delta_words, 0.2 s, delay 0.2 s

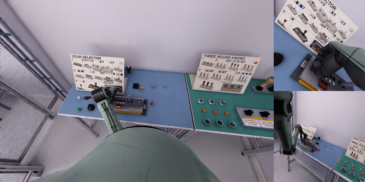R -200 708 441, 0 100 0, 5 0 100, 35, tips 21 30 148, 31 84 150, 8 84 150, -14 48 80. Base. Camera 1647, 0 81 58, 100 0 0

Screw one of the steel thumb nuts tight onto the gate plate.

R away 2 ccw 13 open 1t498500500i500500500m499500500r500500500 B500500500
